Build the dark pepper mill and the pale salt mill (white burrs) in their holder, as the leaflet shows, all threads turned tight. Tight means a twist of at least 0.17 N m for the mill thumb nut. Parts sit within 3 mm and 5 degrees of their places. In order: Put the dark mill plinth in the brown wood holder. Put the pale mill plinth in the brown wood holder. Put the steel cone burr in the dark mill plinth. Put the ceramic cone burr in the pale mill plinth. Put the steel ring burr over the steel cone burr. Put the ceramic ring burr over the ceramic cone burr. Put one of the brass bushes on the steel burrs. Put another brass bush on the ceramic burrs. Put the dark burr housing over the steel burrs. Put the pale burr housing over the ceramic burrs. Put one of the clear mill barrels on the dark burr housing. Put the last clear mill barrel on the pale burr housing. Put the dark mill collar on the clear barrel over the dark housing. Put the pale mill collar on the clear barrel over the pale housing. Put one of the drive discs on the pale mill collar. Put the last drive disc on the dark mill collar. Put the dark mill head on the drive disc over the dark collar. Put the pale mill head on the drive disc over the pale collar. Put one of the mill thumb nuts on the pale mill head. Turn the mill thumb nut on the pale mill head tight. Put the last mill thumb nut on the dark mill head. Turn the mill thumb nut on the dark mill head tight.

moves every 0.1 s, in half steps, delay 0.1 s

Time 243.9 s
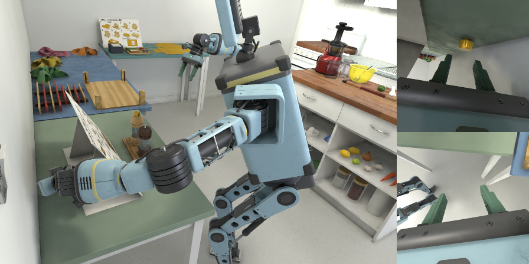C529 R495612593466586463426500567066e582584644 L392661429438553558431500427042e495600379

L499548503
L501542502
L500516500
hold
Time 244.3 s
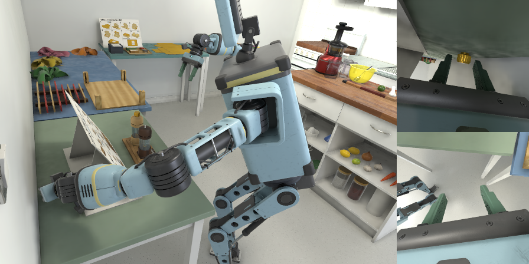C529 R495612594466587463426500567066e582584644 L392668430438553558431500427042e494605381

hold
L500500500500500500460
L500502500500500500460
L500500500500500500465
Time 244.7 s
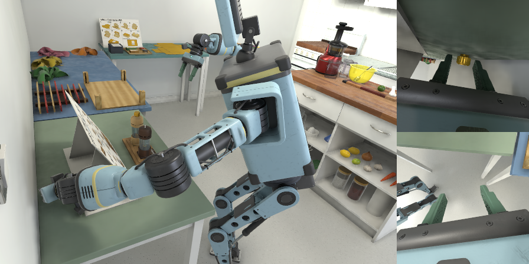C529 R495612594466586463426500567066e582584644 L392668430438553558431500427028e494605381

hold
L500500500
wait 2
L519492482
L543482462
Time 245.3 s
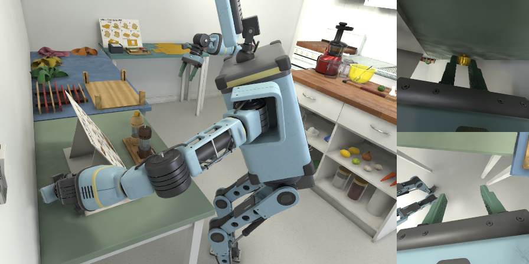C529 R495612594466586463426500567066e582584644 L393668430438553559431500427023e495604380

L566472437
L579468428
L582464431
L582462442
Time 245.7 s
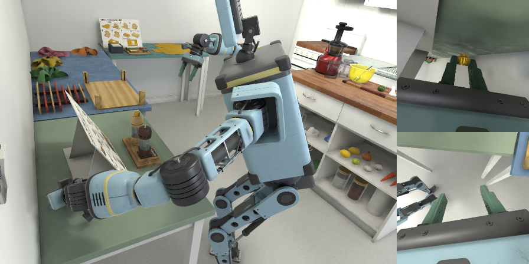C529 R495612593466586463426500567066e582584644 L407663416438553558432500427023e511598366

L579460456500502500500
L578460465500506500500
L580458475501510497500
L588454482502514499500
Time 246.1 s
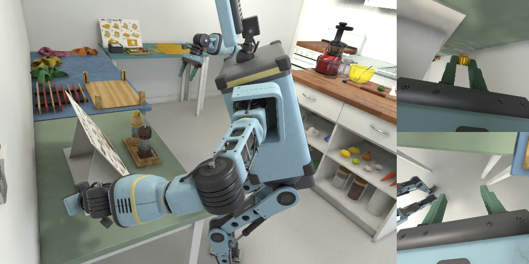C529 R495612594466586463426500567066e582584645 L424654407439553559430500429023e529591358

L598448491500518500500
L605442499500520500500e596474481
L601442505502520499500e593482489
L590446510502520499500
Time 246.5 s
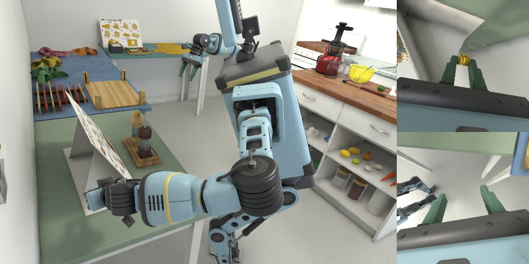C529 R495612594466586463426500567066e582584644 L445642405447553566421500438023e548586354

L575456515500520500500
L560462521500520500500
L549466532502518499500
L540468540502518499500
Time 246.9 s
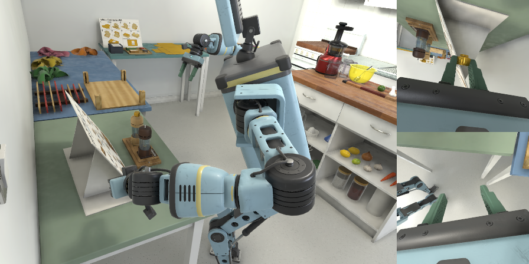C529 R495612594466586463426500567066e582584644 L461633409457553573414500450023e559583354

L528472554500520500500
L518476566499520498500
L503482578499518498500
L492484589502518499500
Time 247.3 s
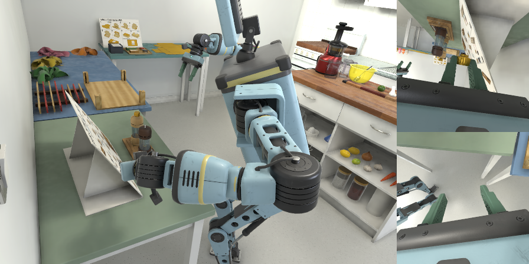C529 R495612594466587463426500567066e582584644 L466627421468553578407500462023e555583354

L484486605503518501500
L476488619501518502500
L480492628500518500500
L485494631500518500500
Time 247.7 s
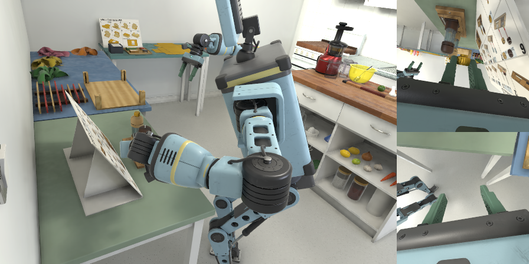C529 R495612593466587463426500567066e582584644 L463625444479553582403500475023e535587356

L494496625500518500500
L500500620500518500500e398522541
L505504595500514500500e420512538
L507502566501512502500
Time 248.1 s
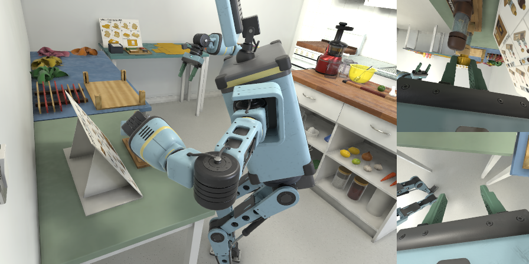C529 R495612594466587463426500567066e582584644 L462624470491553584401501488023e514592364

L506502532
L502500510
hold
hold
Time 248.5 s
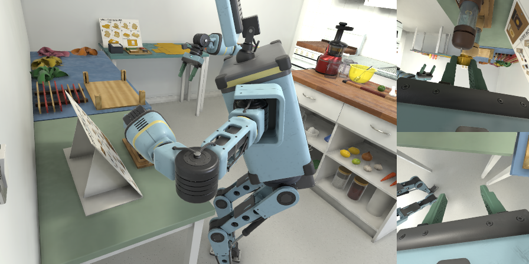C529 R495612593466587463426500567066e582583644 L463625477493553585400500492023e510592366

L501500519
L500502539
L501504547500502500500
L499504541
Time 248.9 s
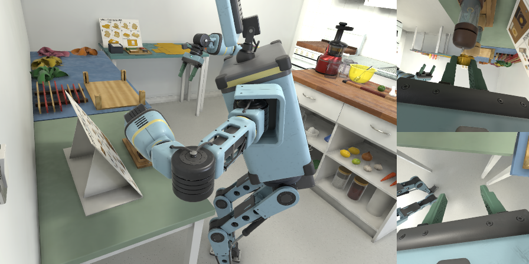C529 R495612594466587463426500567066e582584644 L463625482494553585400500492023e505593369

L498506527
L500506515
L501508508
L500510506
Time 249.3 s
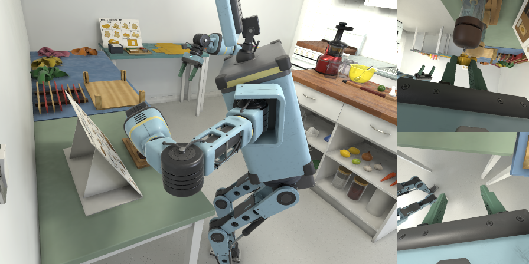C529 R495612594466587463426500567066e582583644 L463626487494553585400500493023e502594372

L500510504
L501510504
L501508502
L500508500
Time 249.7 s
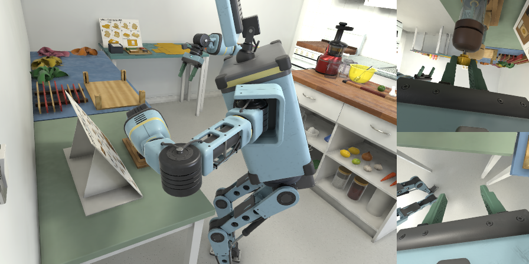C529 R495612594466587463426500567066e582584644 L463628488494553585400500493023e501595372

hold
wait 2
L500502500
L500504500
hold
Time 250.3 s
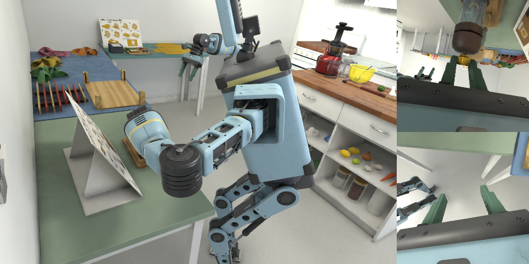C529 R495612594466586463426500567066e582583644 L463629488494552585400500493023e502595372

L500506500499500498523
hold
hold
hold
L500496500498498501500e498488501
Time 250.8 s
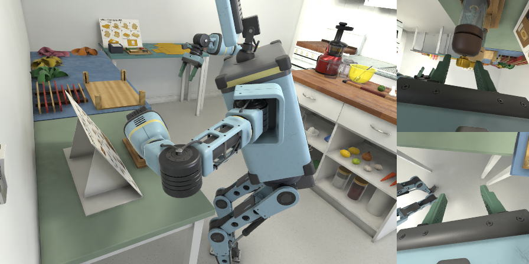C529 R495612594466587463426500567066e582584644 L463630488494553585400501493046e501596372

L496486500494484500500e496470501
L494474500488470498500e497462499
L496472500488464496500e496468501
L494476500487460494500e488466509
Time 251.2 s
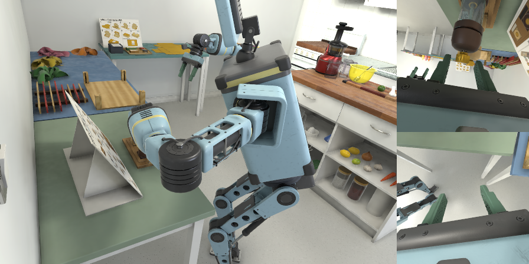C529 R495612594466586463426500567066e582583644 L462626488483558580402500479046e501589372

L493486498486458493500e482472514
L493484498485458495500
L492484497484454491500
L491478499483440485500
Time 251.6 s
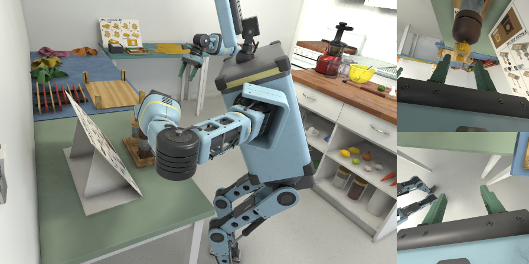C529 R495612594466586463426500567066e582584645 L461623488463567565413500450046e496584377

L492478497482428481500
L497478497480420478500e432446594
Re502496499 L499480496483414472500e439440606
L502486495488412470500e451450603
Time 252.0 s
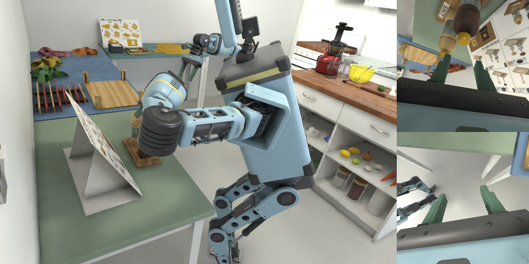C529 R495612594466586463426500567066e582583644 L459618487447580530451501413046e482574396

L506494493491412467500e463466590
L507498495498412467500e473478578
L508506499502414467500e480490564
L511512500507414469500
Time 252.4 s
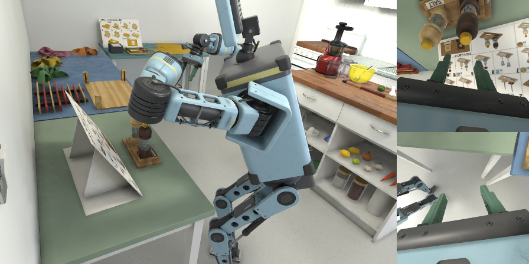C529 R495612594466587463426500567066e582583644 L460616486461592495515501401046e476568412

L511520500512414470500
L510522503519412473500
L508526503523414476500
L506528504524414480500
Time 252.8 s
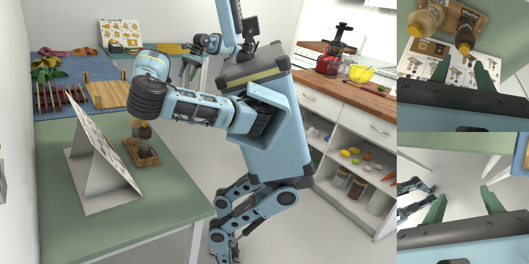C529 R495612594466586463426500567066e582584644 L462621486488599488572501430046e474573415

L504526505526418485500e506522472
L501514504516448492500
L501504502506482498500
L501502502502498499500
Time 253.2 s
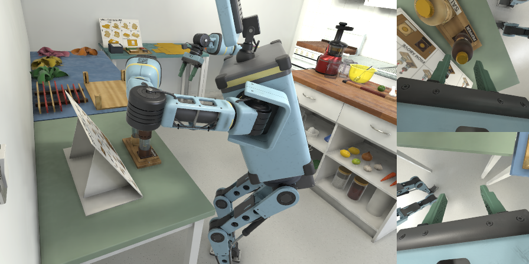C529 R495612593466587463426500567066e582583644 L463625487500600500595499470046e475576411

hold
L500500500500502500489
L497508497
L496518495
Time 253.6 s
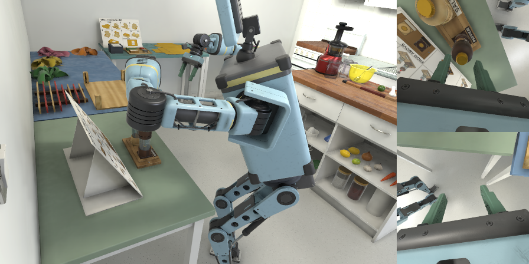C529 R495612594466587463426500567066e582583644 L463625487500600500595500470035e475577410

L496526495
L499524496
L500518500
L500512500500500500465
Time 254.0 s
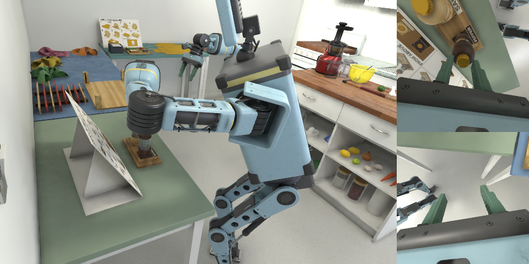C529 R495612594466587463426500567066e582583644 L463630486500600500595500470035e475579410

L500506500
hold
hold
L500500500500508500500
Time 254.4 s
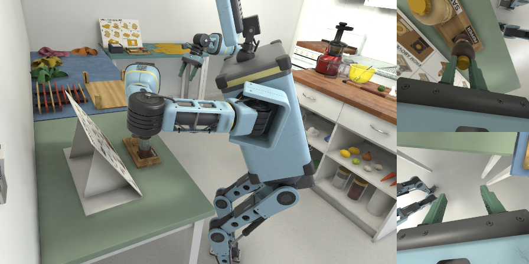C529 R495612594466586463426500567066e582583644 L463631486500600500595500470024e475580409

L500500500500548500500
L500502500500592500500
L500502500501614502500
L500502500501618502500e500500500
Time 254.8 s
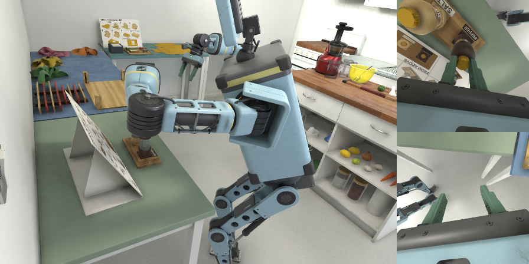C529 R495612594466586463426500567066e582583644 L463631486500600500572500431024e475581410

L500502500500616500500
L500502500500616500500
L500502500500618500500
L500502500500620500500
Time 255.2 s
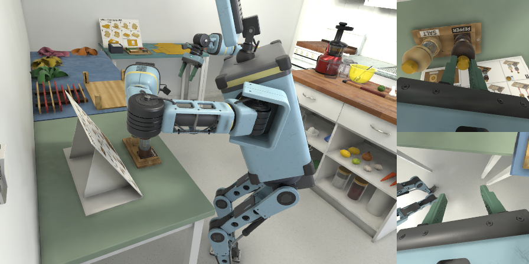C529 R495612594466586463426500567066e582583644 L463631486500600500494500400024e474582410

L500502500500618500500
L500502500500618500500e500504496
L499502498500618500500
L499502498500618500500
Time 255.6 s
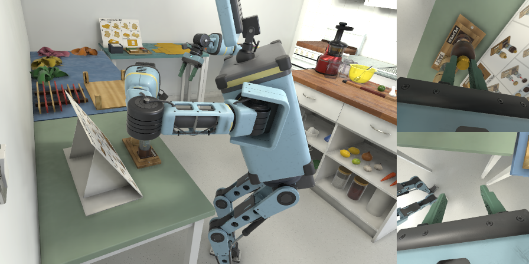C529 R495612594466586463426500567066e582584644 L463631486500600500420500441024e474583410

L499502498500618500500e500502500
L500502500500618500500
L500502500500618500500
L500502500500618500500
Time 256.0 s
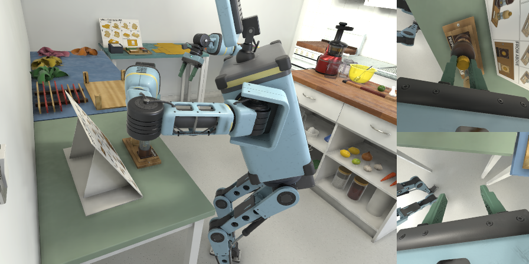C529 R495612594466586463426500567066e582584644 L463631486500600499403500524024e474584410

L499502498502618499500e501502497
L499502498502618499500
L500502500500616500500
L500502500501618502500
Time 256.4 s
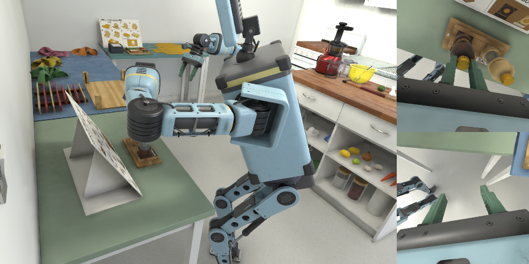C529 R495612594466586463426500567066e582584644 L463631486500600500455500589024e474585410

L500502500500618500500
L498502501500618500500e500500500
L498502501500618500500
L500502500500618500500
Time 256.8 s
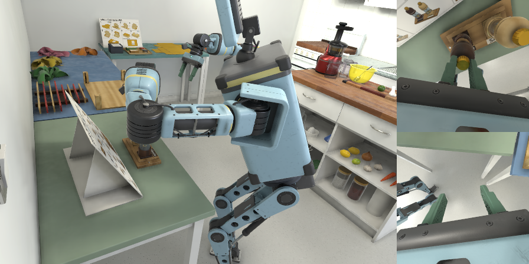C529 R495612594466586463426500567066e582583644 L463631486500600500540500592024e474586410

L500502500500618500500
L500502500500612500500e500500500
L498502501500570500500
L500502500500526500500
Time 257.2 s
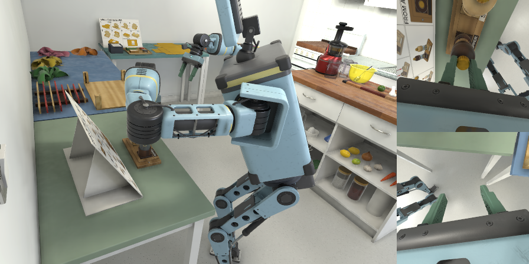C529 R495612594466586463426500567066e582583644 L463631486500600500594500534024e474586410

hold
hold
L498502501500500500510
hold
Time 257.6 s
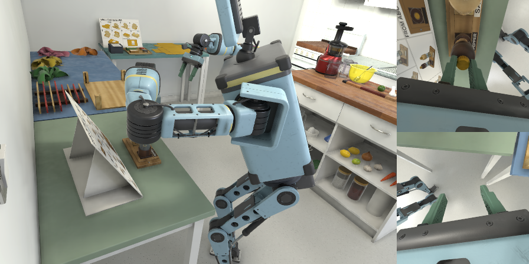C529 R495612594466586463426500567066e582584644 L463631486500600500596500530025e474586410

hold
hold
L500500500500490500500
L500500500500450500500
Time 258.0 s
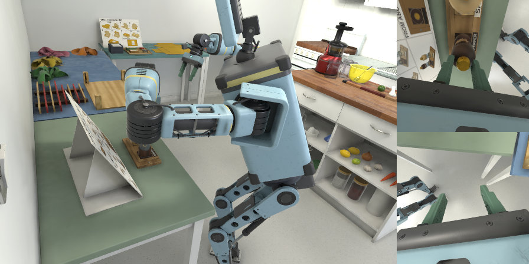C529 R495612594466586463426500567066e582584644 L462631486500600500595500530034e474586410

L500500500500406500500
L500500500500384500500
L500500500500382500500e500494500
L500500500500380500500
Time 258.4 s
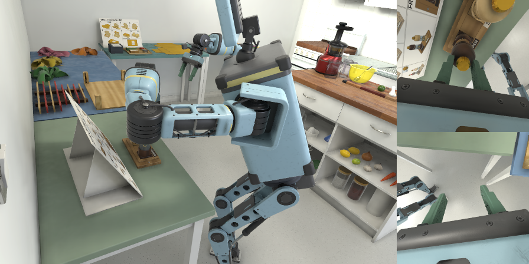C529 R495612594466586463426500567066e582584644 L462631486500600500555500583034e474586410

L500498500500380500500
L502500499500380500500
L500500500500380500500e501492497
L500500500500380500500
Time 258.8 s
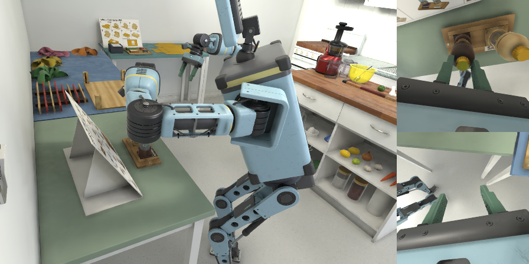C529 R495612594466586463426500567066e582584644 L463631486500600500470500595034e474585410

L500500500500380500500
L500500500500380500500
L500500500500382500500
L500500500500380500500e501490497
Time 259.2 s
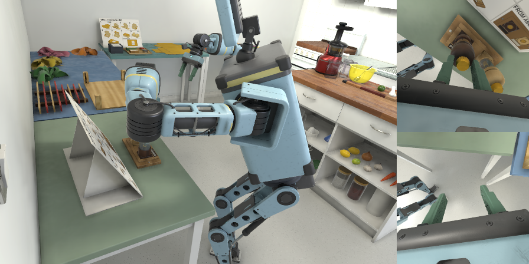C529 R495612594466587463426500567066e582583644 L462631486500600499407500537034e474585410

L500500500500380500500
L500498500500380500500
L500500500500380500500
L500500500500380500500
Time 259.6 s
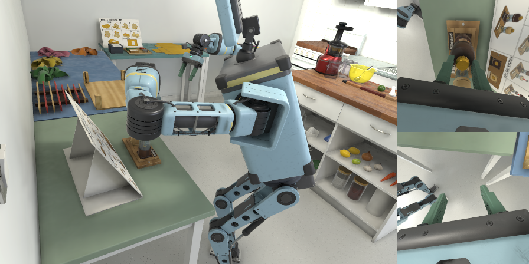C529 R495612594466586463426500567066e582583644 L463631486500600500413500451034e474583410

L500500500500380500500e501492497
L500500500500380500500
L500500500500380500500
L500500500500380500500
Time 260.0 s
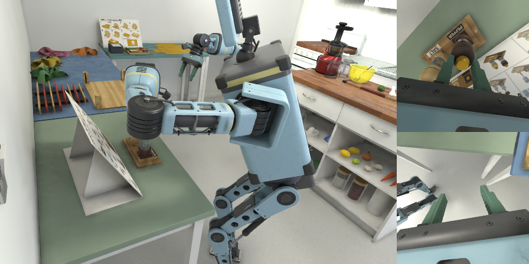C529 R495612594466586463426500567066e582583644 L463631486500600500483500402034e474582410

L500500500500380500500e501492497
L500500500500380500500
L500500500499380498500
L500500500499380498500e501490497
